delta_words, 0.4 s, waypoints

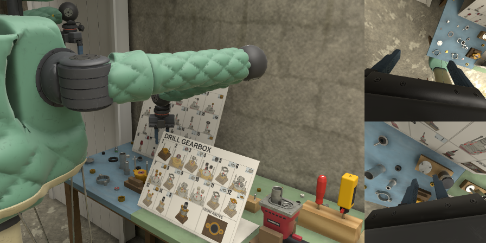R -83 615 1558, 0 100 0, 100 0 -3, 35. L -517 282 1774, 0 100 0, 81 0 -59, 110. Base. Camera 762, 0 32 95, 100 -1 0

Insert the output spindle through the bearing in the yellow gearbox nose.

R down 93 open 25 L down 1 away 1 B500500500
